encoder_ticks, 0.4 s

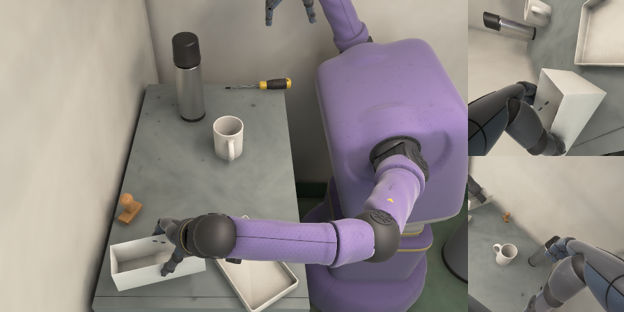R joints 165 1 -71 65 102 -115 70, 414 17 343, 0 0 -100, 100 0 0, 83, tips 17 -11 104, 26 92 107, 7 92 107. L joints -31 122 55 60 135 -63 -95, 686 493 94, 56 23 -79, -28 96 8, 63, tips 17 -2 106, 26 -81 107, 7 -81 107. Torso joints 133. Camera 538 890 814, 1 -68 -74, -100 -1 0
3931,2063,1240,2792,3208,734,2847,83,17,-11,104,26,92,107,7,92,107,1695,3436,2677,2733,3583,1332,972,63,17,-2,106,26,-81,107,7,-81,107,133

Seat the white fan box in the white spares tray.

3930,2063,1239,2792,3208,735,2846,83,17,-11,104,26,92,107,7,92,107,1886,3349,2548,2994,3355,1431,1338,49,17,-11,106,26,-71,106,7,-75,106,133
